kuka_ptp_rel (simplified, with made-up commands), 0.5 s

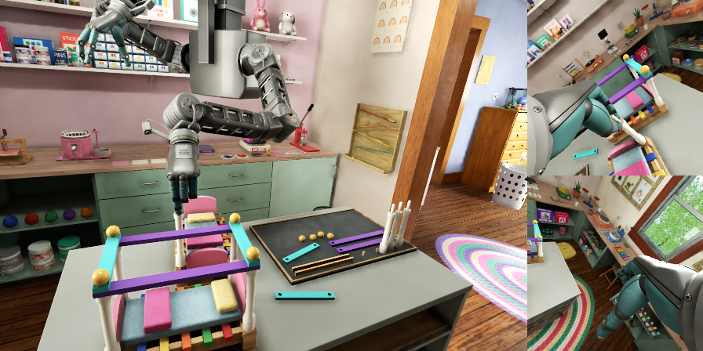R joints 112 15 -91 92 -105 86 -102, 544 49 517, 0 0 -100, 100 0 0, 96, tips 15 -12 123, 21 106 124, 4 106 125, -13 107 122. L joints 36 39 -26 81 11 -82 64, 647 461 225, 6 5 -100, -63 -77 -7, 0, tips 15 -37 124, 16 -56 125, 6 -44 66, -10 -42 58. Torso joints 604. Base. Camera 1006 909 507, -79 -51 -34, -56 82 6

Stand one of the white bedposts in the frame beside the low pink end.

L: PTP_REL {A1 -1.02, A2 -0.23, A3 -0.12, A4 -0.48, A5 -0.57, A6 1.41, A7 0.70}
L: GRIP(0.3)
